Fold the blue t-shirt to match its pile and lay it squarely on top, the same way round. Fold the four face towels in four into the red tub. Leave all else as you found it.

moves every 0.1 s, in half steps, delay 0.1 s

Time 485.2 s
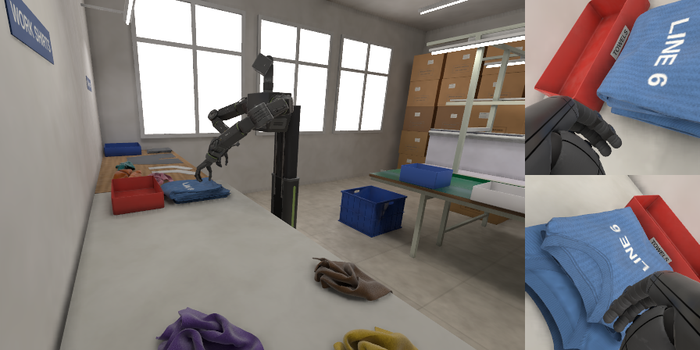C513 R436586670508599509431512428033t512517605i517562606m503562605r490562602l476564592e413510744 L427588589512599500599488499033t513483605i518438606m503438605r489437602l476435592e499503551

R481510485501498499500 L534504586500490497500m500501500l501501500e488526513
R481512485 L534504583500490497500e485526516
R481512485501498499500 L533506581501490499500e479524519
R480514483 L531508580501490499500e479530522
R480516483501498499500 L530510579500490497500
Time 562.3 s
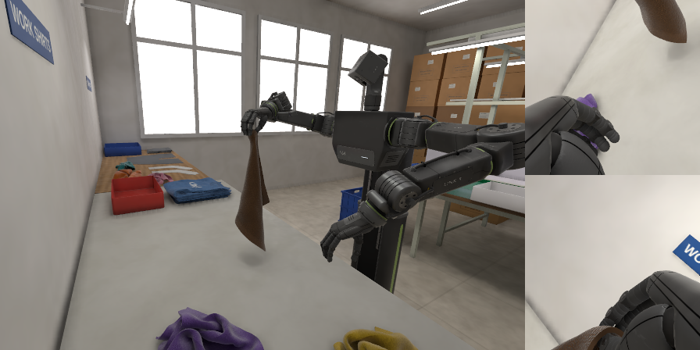C513 R492515462468587462444450434000t514537601i517550605m504549604r489545602l477547592e509497569 L550581388500600500598500482045t512489604i518432605m504432605r489432602l477430592e642513398

hold
hold
hold
hold
hold
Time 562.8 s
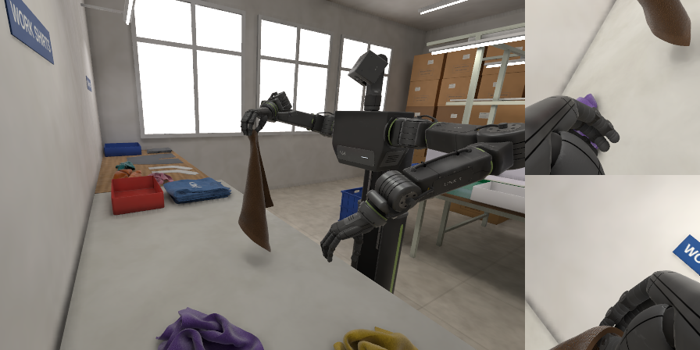C513 R492515462468587462444450434000t514537601i517550605m504549604r489545602l477547592e509497569 L550581388500600500598500482045t512489604i518432605m504432605r489432602l477430592e642513398

hold
hold
hold
hold
hold
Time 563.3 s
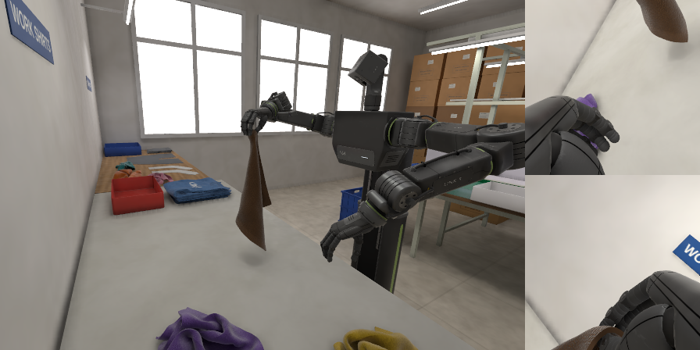C513 R492515462468587462444450434000t514537601i517550605m504549604r489545602l477547592e509497569 L550581388500600500598500482045t512489604i518432605m504432605r489432602l477430592e642513398

hold
hold
hold
hold
hold
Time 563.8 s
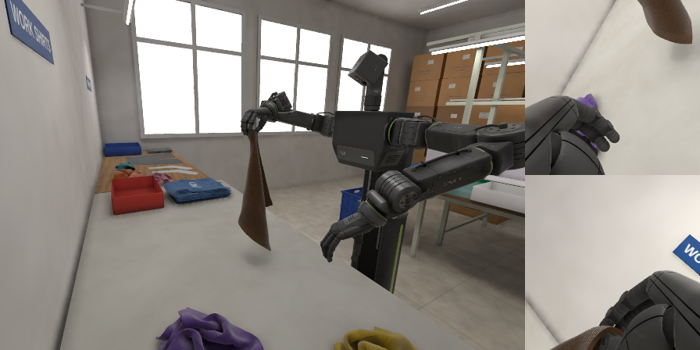C513 R492515462468587462444450434000t514537601i517550605m504549604r489545602l477547592e509497569 L550581388500600500598500482045t512489604i518432605m504432605r489432602l477430592e642513398

hold
hold
hold
hold
hold
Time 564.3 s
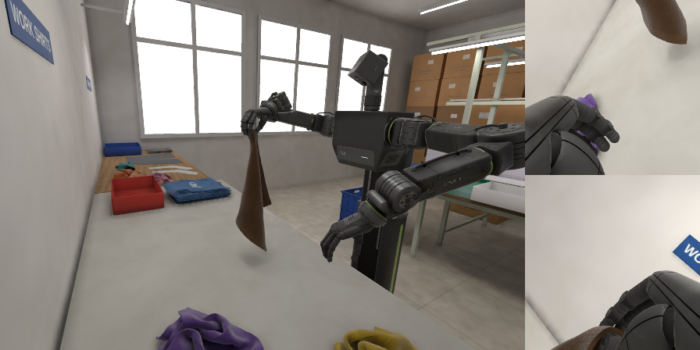C513 R492515462468587462444450434000t514537601i517550605m504549604r489545602l477547592e509497569 L550581388500600500598500482045t512489604i518432605m504432605r489432602l477430592e642513398

hold
hold
hold
hold
hold
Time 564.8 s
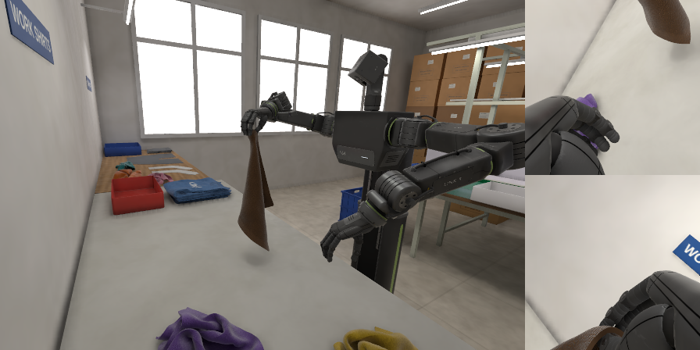C513 R492515462468587462444450434000t514537601i517550605m504549604r489545602l477547592e509497569 L550581388500600500598500482045t512489604i518432605m504432605r489432602l477430592e642513398

hold
hold
L500498520507488507500
L501496537514476514500
L503496552520466519500e531496502
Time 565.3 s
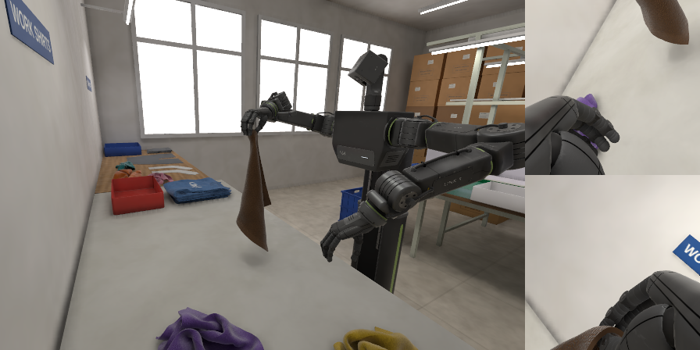C513 R492515462468587462444450434000t514537601i517550605m504549604r489545602l477547592e509497569 L550581390497600503599503487045t512489604i518432605m504432605r489432602l477430592e643513398

L503494558522464521500
L503494561523464522500
L501494562524464521500
L501496562524462521500
L500496564524462521500
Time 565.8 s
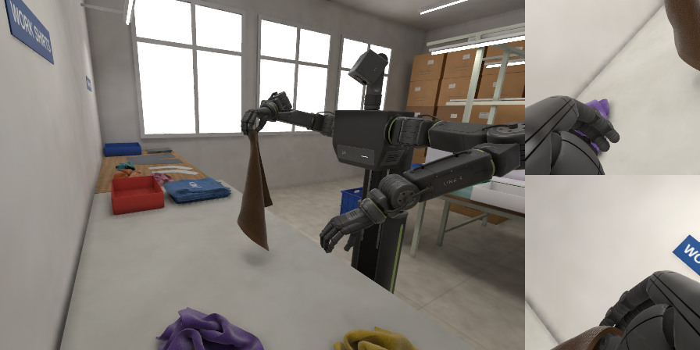C513 R492515462468587462444450434000t514537601i517550605m504549604r489545602l477547592e509496569 L550580401482597514598517512045t512489604i518432605m504432605r489432602l477430592e650513399

L501496562526464522500
L501494562525464524500
L501494562525464524500
L501494562525462524500
L500494561525462524500
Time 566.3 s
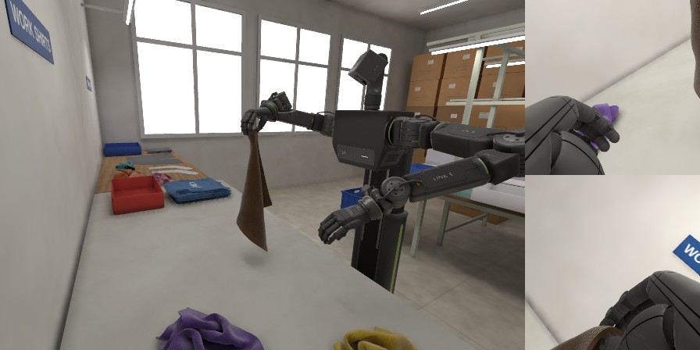C513 R492515462468587462444450434000t514537601i517550605m504549604r489545602l477547592e509496569 L549579415462589524587526542045t512489604i518432605m504432605r489432602l477430592e655519401

L498494559525462524500
L498494559523462525500
L500494561525462524500
L500496564525462524500
L500496564523462522500e462540497
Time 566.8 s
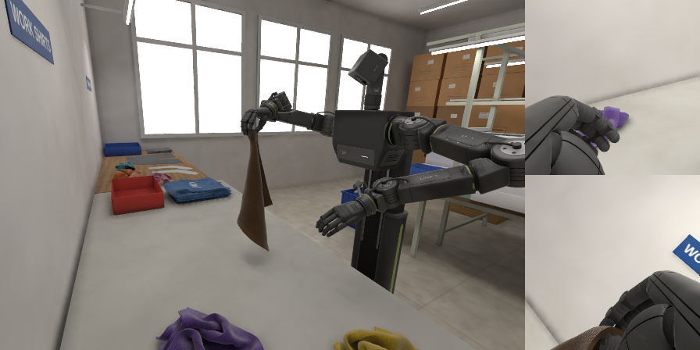C513 R492515462468587462444450434000t514537601i517550605m504549604r489545602l477547592e509496569 L549578425443579525570529566045t512489604i518432605m504432605r489432602l477430592e654525401

L500496564523462522500
L500496564523464522500
L500496564523464522500
L501498562523464522500
L501498557522466521500e451578522
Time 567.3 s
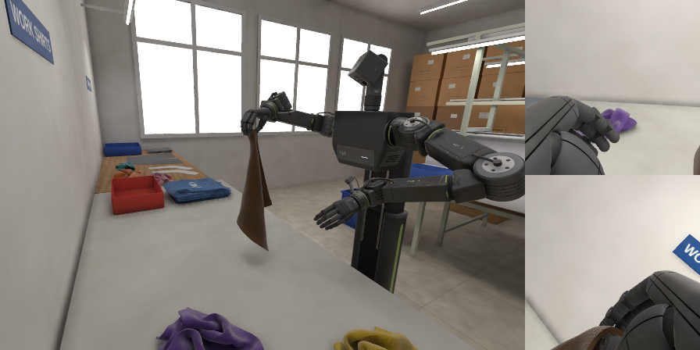C513 R492515462468587462444450434000t514537601i517550605m504549604r489545602l477547592e509497569 L548577439425563519543525587045t512489604i518432605m504432605r489432602l477430592e644536402

L498496557519472518500e473600540
L498496554517474517500e514638575
L500498555519472518500e546676625
L504500551522466518500e559688667
L507502551523462519500e551670693
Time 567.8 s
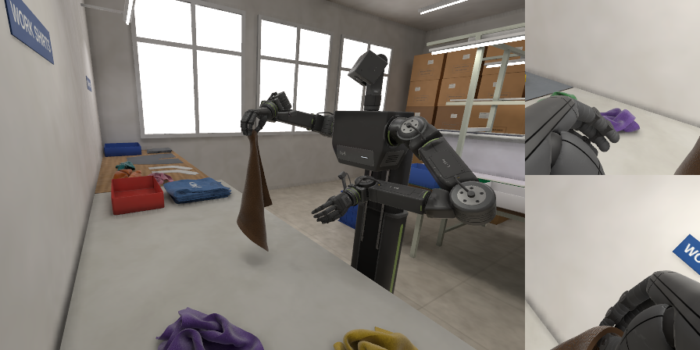C513 R491515462468587462444450434000t514537601i517550605m504549604r489545602l477547592e509497569 L547576449416552513525517595045t512489604i518432605m504432605r489432602l477430592e645564419

L505502552523460519500e534638699
L503502558522460521500e515604695
L501500557520462519500e502574680
L501500542514472514500e497542627
L502498524509484508500
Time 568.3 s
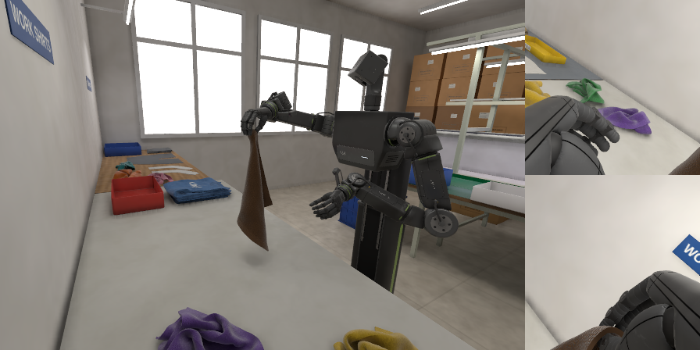C513 R492515462468587462444450434000t514537601i517550605m504549604r489545602l477547592e509497569 L547576459408540496496502600045t512489604i518432605m504432605r489432602l477430592e649586456

hold
hold
hold
hold
hold
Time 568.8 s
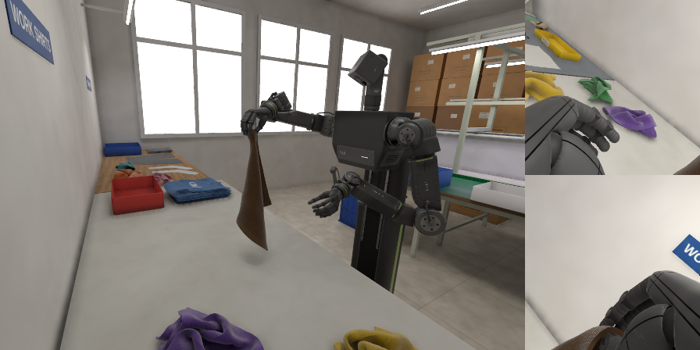C513 R492515462468587462444450434000t514537601i517550605m504549604r489545602l477547592e509497569 L547576461408538492492500600045t512489604i518432605m504432605r489432602l477430592e649586459

L485490510499502501500e486508520
L469482518500504503500t500499500i499501500r500501500l500501500e474514544
L455478524500506503500m500501500e463516562
L451478525m499500500e460514567
L450482524500506503500m500501500e460510567
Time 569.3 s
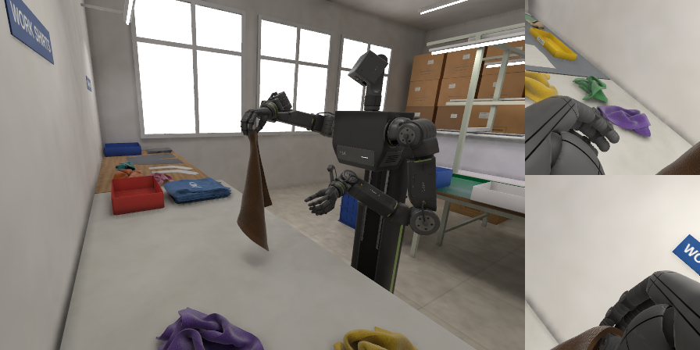C513 R491515462468587462444450434000t514537601i517550605m504549604r489545602l477547592e509497569 L541573464407537495494500600044t512489604i517433605m503432605r489432602l477431592e644589467

L450484521m500500501r500501500l500501500e460506564
L449488518500506503500t500495500i500502500m500501500e457504548
L449490515t500499500i500501500m500501500e453502529
L448494514500506503500t500495499i500503500m500502499
L447494512500506503500t500501500i501500500m500501500r500501500l500501500
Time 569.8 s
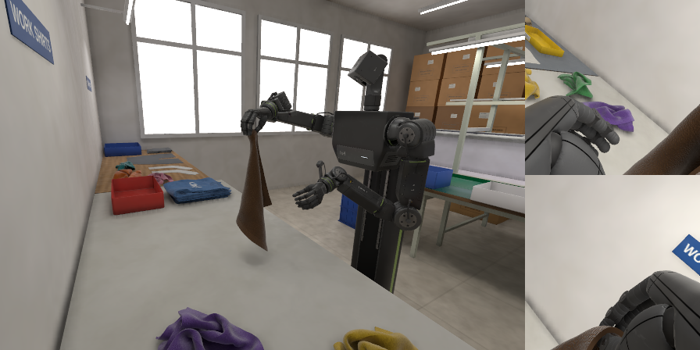C513 R492515462468587462444450434000t514537601i517550605m504549604r489545602l477547592e509497569 L531571468407536497497500600040t512486604i517434605m503433605r489433602l477432592e635590476

L445498511500506503500m500501500
L445498511
L445500508499504501500
L444504507e445494486
L444512504e441492469
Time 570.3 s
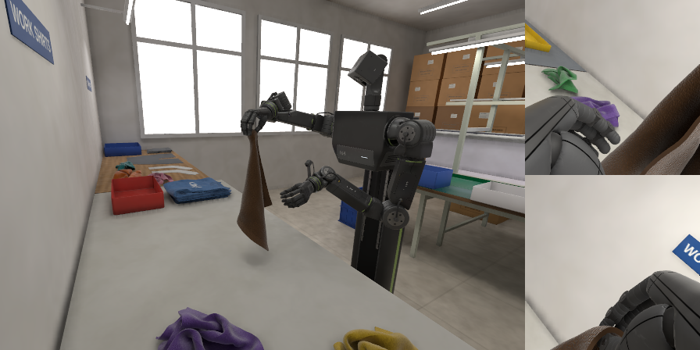C513 R491515462468587462444450434000t514537601i517550605m504549604r489545602l477547592e509497569 L519571470406534500500500600040t512487604i518434605m503434605r490434602l477432592e625589477

L441518501e441490469
L441524498e441486469
L442524497e444484469
L460518498e458488474
Le477492484
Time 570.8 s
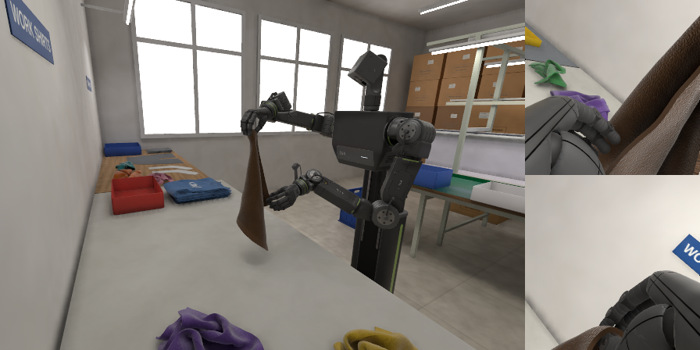C513 R491515462468587462444450434000t514537601i517550605m504549604r489545602l477547592e509497569 L505575470406534500501500600040t512487604i518434605m503434605r490434602l477432592e614586471

hold
hold
hold
hold
hold
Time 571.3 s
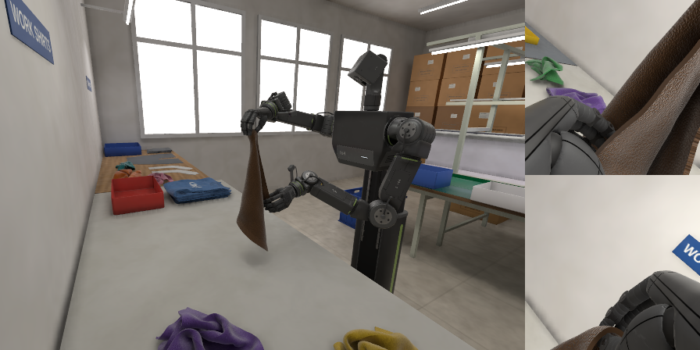C513 R491515462468587462444450434000t514537601i517550605m504549604r489545602l477547592e509497569 L505576470406534501501500600040t512487604i518434605m503434605r490434602l477432592e613586470

L501500499
L503500497
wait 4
Lt500499500r500503500l500502500
Lt501493499i499503500m500502500
Lt500498500i500502500r500502500
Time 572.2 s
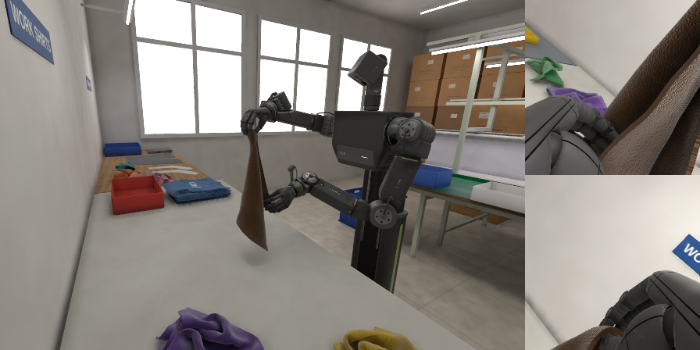C513 R491515462468587462444450434000t514537601i517550605m504549604r489545602l477547592e509497569 L505576470406534501501500600039t512485604i518434605m503435605r490436602l477434592e613586470

Lt500495500i500503500l500501500
Lt501489498i500506499m500504499
Lt500501500i500501500m500501500
Lt500502500r500503500l500503500
Lt500499500i500501500m500500501
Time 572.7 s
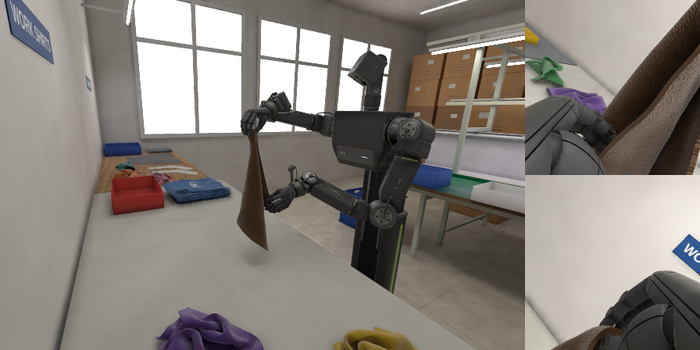C513 R491515462468587462444450434000t514537601i517550605m504549604r489545602l477547592e509497569 L505576470406534501501500600030t513480604i518438605m503438605r490437602l477435592e613586470

Lt500500501i500501501m500501501r500502500l500502500
Lt500499500i500504500m500505500r500503500l500503500
Lt500499500i500501500m500502499
Lt500490498i500505499m500504499
Lt500497500i500504500m500504500r500503500l500504500
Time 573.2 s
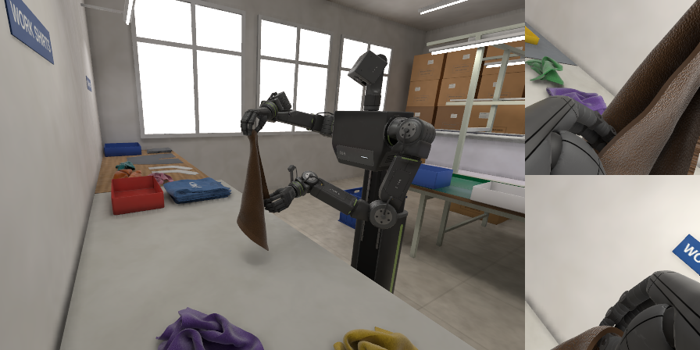C513 R491515462468587462444450434000t514537601i517550605m504549604r489545602l477547592e509497569 L505576470406534501501500600024t513478604i518441605m503441605r490441602l477439592e613586470

Lt500497500i500502500m500501500r500503500l500503500
Lt500503501m500501500r500501500
Lt500499500i500501500m500501500r500501500
Lt501493498i500504499m500503499r500503500l500503500
Lt500499500i500503500m500504500
Lt500496499m500501500
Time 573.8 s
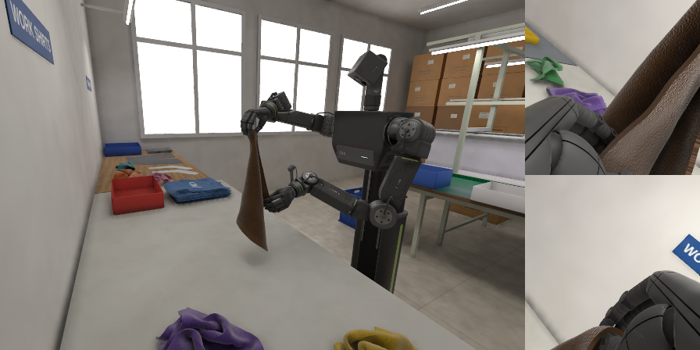C513 R491515462468587462444450434000t514537601i517550605m504549604r489545602l477547592e509497569 L505576470406534501501500600014t513472603i518446605m503446604r490446602l476444592e613586470

Lt499503502i500499501m500500501
Lt500499500i499500500
Lt501492498i500505499m500503500
Lt500499500i500504500m500504500r500503500l500502500
Lt500497499i500502499m500501499
Lt499504502i500499501m500501500r500501500
Lt500499500i500501500m500501500r500504500l500505500
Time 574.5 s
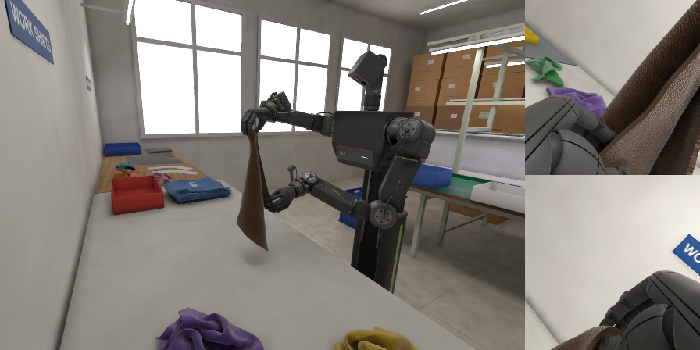C513 R491515462468587462444450434000t514537601i517550605m504549604r489545602l477547592e509497569 L505576470406534501501500600009t513469603i517449604m503448605r490449602l476447592e613586470

Lt501491497i500505499m500504499r500504500
Lt500499500i500503500m500503500r500503500l501502500
Lt500498500i500501500m500501500r500503500l501502500
Lt500492497i500504498m500501499
Lt502482492i500509496m500504498r500502500l500503500
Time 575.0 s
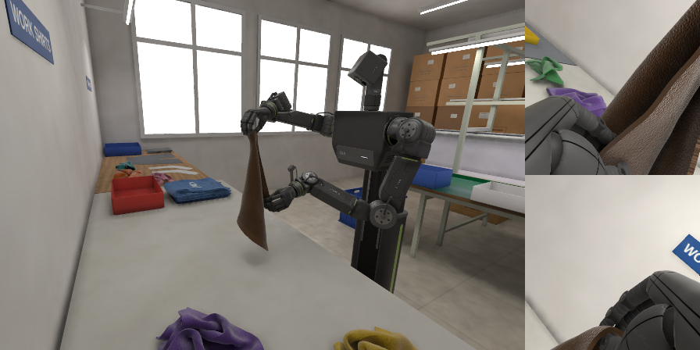C513 R491515462468587462444450434000t514537601i517550605m504549604r489545602l477547592e509497569 L505576470406534501501500600003t513466603i518452605m503451605r490453602l477451592e613586470

Lt502484493r500502500
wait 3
Li499509497
hold
hold
Lm500504499
hold
Lt501485494
Lt501484493l500501500
Lm501504498r500501500
Li499510496m501505498
hold
Le491496480
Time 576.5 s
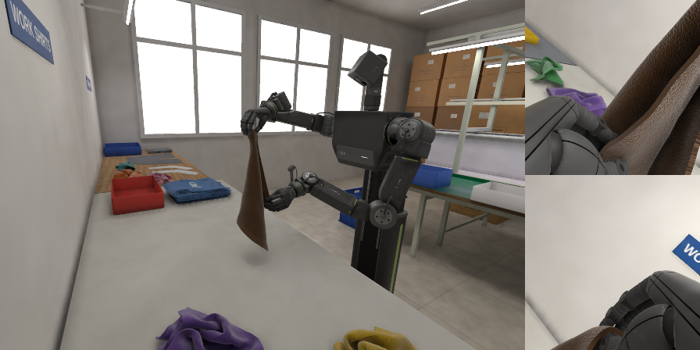C513 R491515462468587462444450434000t514537601i517550605m504549604r489545602l477547592e509497569 L505576470406534501501500600001t514465603i518452605m504451605r490456602l477454592e613586470

Le484492462
R501498501 L503498497e483490451
R499498507501502499500 L507496490496504496500e492492462
R495500514 L508494483491508492500e504496470
R492500520501504499500 L512492479487510488500
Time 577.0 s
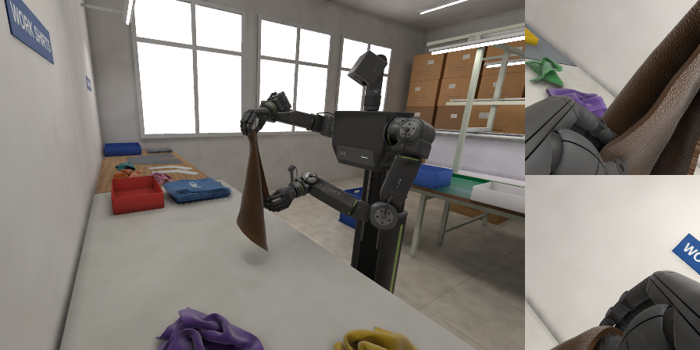C513 R491515463468587462443451434000t514537601i517550605m504549604r489545602l477547592e509497570 L505576468407537502503503600000t514465603i518452605m504451605r490456602l477454592e612585463

R491500521501504499500 L512490476486512486500
R489502523501506499500 L514490474484512485500
R488504524503504497500 L514488471484514485500
R489506526503506497500e503494520 L513486469483514483500
R488506527e502496521 L513484469483516483500e504484443
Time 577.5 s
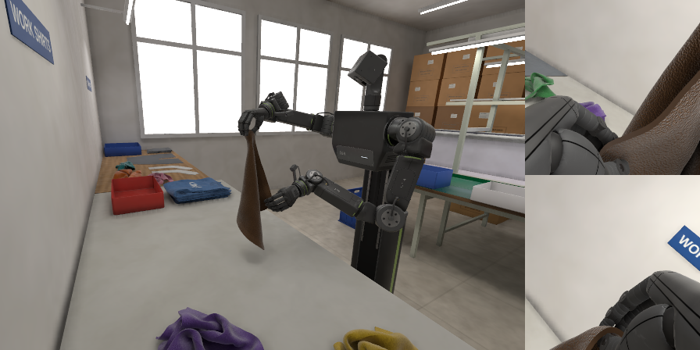C513 R488516468468588464440452436000t514537601i517550605m504549604r489545602l477547592e509497574 L507574464411546505512512598000t514465603i518452605m504452605r490456602l477454592e614584455

R489506529504506498500 L513484469480516483500e500478434
R488510530504506498500 L513482469478518482500e500474431
R488512530503506497500 L513480466478518479500
R488514530503506497500 L512476464478518479500
R488516530503506497500 L511474466478518479500
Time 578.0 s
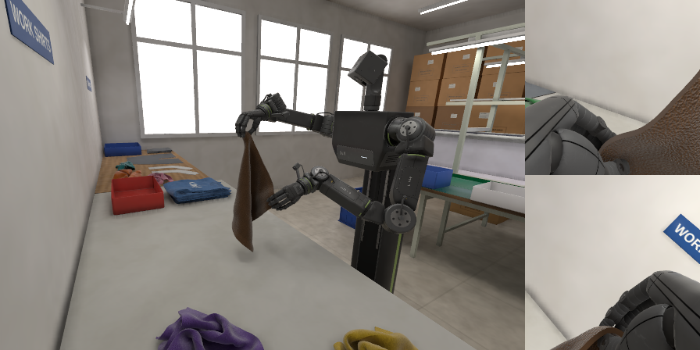C513 R485519474468589467437454437000t514537601i517550605m504549604r489545602l477547592e510497579 L510571457419558508526524593000t514464603i518452605m504452605r490456602l477454592e614579443

R491516530503506497500 L511472466478518479500
R491518530503506497500 L509470467477518478500
R491520530504506496500 L509470467477518478500
R491522527504508496500 L508468469476520479500
R491524527504508496500 L508466469477520478500e492454445
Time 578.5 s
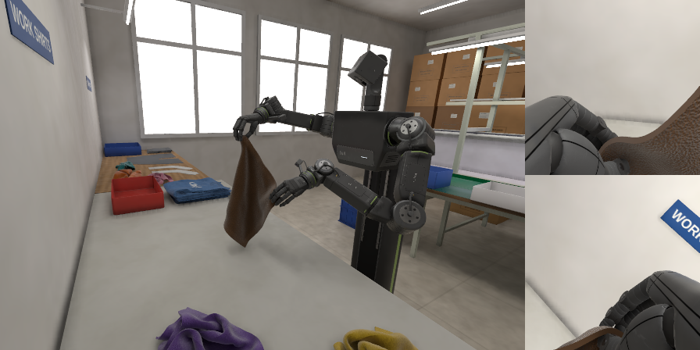C513 R482523480469591471433458439000t514537601i517550605m504549604r489545602l477547592e510499583 L512565450431572507544534583000t514464603i518452605m504452605r490456602l477454592e613573432

R493524527503508497500 L508464472477520478500e488452447
R495526526503506497500 L507462473477520478500
R496528524503506497500 L505464474477520478500
R496528524503506497500 L500462480476520479500e480424437
R498528520503506497500 L500462480477520481500e478382416
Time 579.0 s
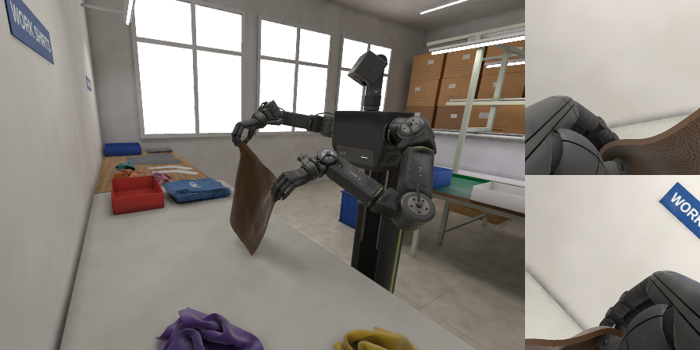C513 R481528485470592474429460442000t514537601i517550605m504549604r489545602l477547592e511502586 L513559445443582504559538571000t514464603i518452605m504452605r490456602l477454592e611563422

R499528518503506497500 L501462476478518479500e480376420
R500528517503506497500 L502462474478516479500e485396441
R500528517503506497500 L502462477481516479500e488424463
R502528516503506497500 L500462483480516481500e485436475
R502528513503506497500 L498464487481516482500e485442481
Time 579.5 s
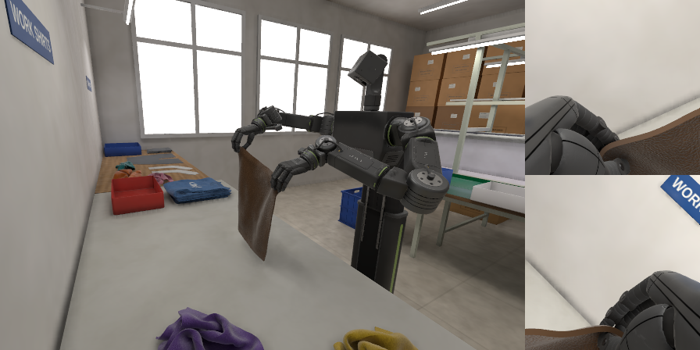C513 R480535488471593477426463444000t514537601i517550605m504549604r489545602l477547592e511504588 L513552440455589497572539557000t515464603i518452605m504452605r490456602l477454592e608543410

R503528511503506497500 L497466489481514482500e486446483
R504526510 L498468490483514483500e488450486
R504524510503504497500 L497468492484514485500e487454490
R504522507501504499500 L497470494486514486500e489456492
R504522507501504499500 L497470494487512488500e486456495
